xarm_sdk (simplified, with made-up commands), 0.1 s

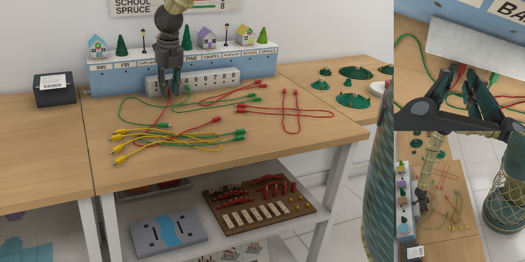R 798 -434 840, 4 -4 -100, -66 -75 0, 26. Camera 226 452 1299, 40 -76 -51, -88 -48 2
arm.set_servo_cartesian([798.1, -434.0, 840.5, 179.7, -2.9, -41.5])
arm.set_gripper_position(198)

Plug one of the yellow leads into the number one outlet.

arm.set_servo_cartesian([797.9, -433.4, 840.6, 179.6, -2.9, -41.6])
